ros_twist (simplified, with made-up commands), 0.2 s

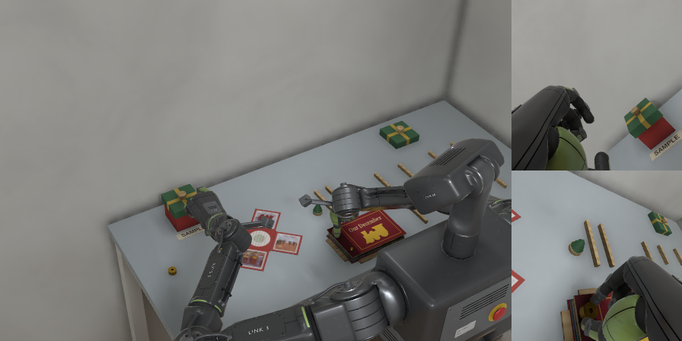R 484 -65 843, -1 0 -100, 79 -61 0, 9, tips 15 29 125, 15 62 126, 6 45 70, -10 41 63, -22 40 56. L 570 295 992, 58 7 -81, -81 12 -57, 24, tips 16 -20 107, 16 -74 108, 6 -43 74, -10 -40 66, -22 -40 59. Base. Camera -649 836 2250, 66 -38 -64, -50 -87 0

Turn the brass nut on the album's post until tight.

right_twist: {linear: {x: 0.000, y: 0.000, z: 0.000}, angular: {x: 0.00, y: 0.00, z: 0.00}}
right_gripper: {position: 0.015}
right_thumb: {thumb_x: -0.005, thumb_y: -0.018, thumb_z: 0.001}
right_index: {index_x: 0.002, index_y: 0.017, index_z: 0.001}
right_middle: {middle_x: 0.000, middle_y: 0.000, middle_z: 0.000}
right_ring: {ring_x: 0.000, ring_y: 0.000, ring_z: 0.000}
right_little: {little_x: 0.000, little_y: 0.000, little_z: 0.000}
left_twist: {linear: {x: 0.000, y: 0.000, z: 0.000}, angular: {x: 0.00, y: 0.00, z: 0.00}}
left_gripper: {position: 0.024}
left_thumb: {thumb_x: 0.000, thumb_y: 0.000, thumb_z: 0.000}
left_index: {index_x: 0.000, index_y: 0.000, index_z: 0.000}
left_middle: {middle_x: 0.000, middle_y: 0.000, middle_z: 0.000}
left_ring: {ring_x: 0.000, ring_y: 0.000, ring_z: 0.000}
left_little: {little_x: 0.000, little_y: 0.000, little_z: 0.000}
cmd_vel: {linear: {x: 0.000, y: 0.000}, angular: {z: 0.00}}
